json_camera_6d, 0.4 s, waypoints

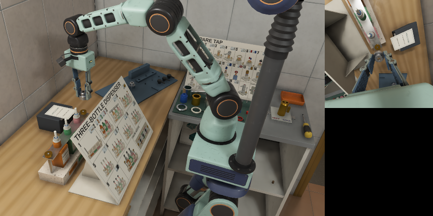R -319 -61 1198, -7 82 57, -91 -29 30, 34. Base. Camera 1722, 7 -82 -57
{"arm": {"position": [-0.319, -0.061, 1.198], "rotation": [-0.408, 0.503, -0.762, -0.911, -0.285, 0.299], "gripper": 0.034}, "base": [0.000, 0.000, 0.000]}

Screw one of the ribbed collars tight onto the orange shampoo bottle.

{"arm": {"position": [-0.352, -0.013, 1.064], "rotation": [-0.407, 0.500, -0.765, -0.911, -0.282, 0.300], "gripper": 0.024}, "base": [0.000, 0.000, 0.000]}
